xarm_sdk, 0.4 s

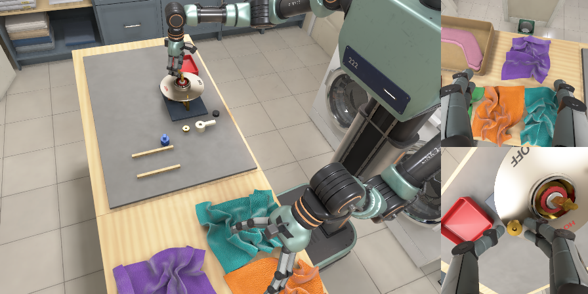R 447 -600 116, 0 -1 -100, 69 73 0, 31, tips 0 -25 145, 12 23 147, -12 23 146. L 603 238 279, 58 0 -82, 0 -100 0, 126, tips 0 75 145, 12 -74 147, -12 -74 147. Base. Camera 810 391 933, -33 -53 -78, -89 44 7
right.set_servo_cartesian([447.4, -599.8, 115.9, -179.7, 0.2, 136.6])
right.set_gripper_position(210)
right.move_thumb(0.0, -24.9, 145.1)
right.move_index(11.5, 23.2, 146.6)
right.move_middle(-11.5, 23.4, 146.5)
left.set_servo_cartesian([602.8, 238.0, 279.2, -179.9, -35.4, 0.0])
left.set_gripper_position(850)
left.move_thumb(0.0, 75.1, 145.4)
left.move_index(11.5, -74.1, 146.5)
left.move_middle(-11.5, -74.1, 146.5)
base.move(0.0, 0.0, 0.0)

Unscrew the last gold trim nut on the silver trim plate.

right.set_servo_cartesian([447.3, -599.3, 116.2, -180.0, 0.1, 85.6])
right.set_gripper_position(212)
right.move_thumb(0.0, -24.7, 145.1)
right.move_index(11.5, 23.3, 146.5)
right.move_middle(-11.5, 23.2, 146.4)
left.set_servo_cartesian([602.8, 238.2, 279.2, -179.8, -35.4, -0.1])
base.move(0.1, 0.1, 0.0)
